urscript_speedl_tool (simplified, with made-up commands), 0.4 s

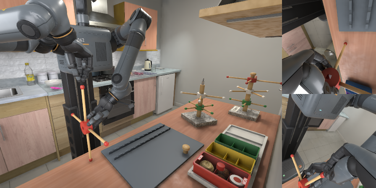R -222 98 514, 0 100 0, 29 0 96, 0, tips 18 43 123, 24 55 125, 6 50 124, -13 41 61. L -215 301 521, -50 27 -82, 47 -71 -52, 46, tips 17 -15 123, 26 -77 124, 6 -77 124, -14 -43 56. Base. Camera 474, 0 30 95, 100 0 0

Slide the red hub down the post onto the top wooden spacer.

right: speedl(in_tool([-0.001, -0.001, 0.029, 0.00, 0.00, 0.00]), a=5)
right: rq_move(255)
right: set_thumb([0.000, 0.000, 0.000])
right: set_index([0.000, 0.000, 0.000])
right: set_middle([0.000, 0.000, 0.000])
right: set_ring([0.000, 0.000, 0.000])
left: speedl(in_tool([0.000, 0.000, 0.000, 0.00, 0.00, 0.00]), a=5)
left: rq_move(173)
left: set_thumb([0.000, 0.000, 0.000])
left: set_index([0.000, 0.000, 0.000])
left: set_middle([0.000, 0.000, 0.000])
left: set_ring([0.000, 0.000, 0.000])
set_base([0.000, 0.000, 0.000])
